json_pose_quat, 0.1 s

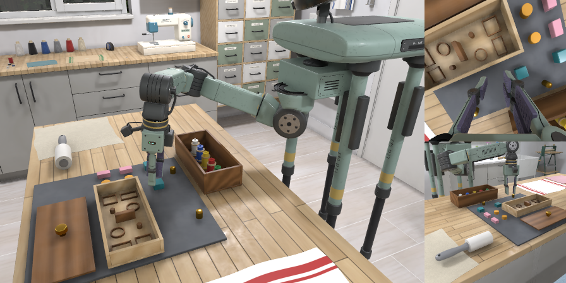R 722 78 100, 10 -5 -99, -40 -92 1, 32. Base. Camera 871 841 585, -35 -82 -45, -92 39 0
{"arm": {"position": [0.722, 0.078, 0.100], "rotation": [0.015, 0.977, -0.205, 0.056], "gripper": 0.032}, "base": [0.000, 0.000, 0.000]}

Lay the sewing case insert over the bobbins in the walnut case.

{"arm": {"position": [0.758, 0.100, 0.094], "rotation": [0.007, 0.991, -0.127, 0.040]}}
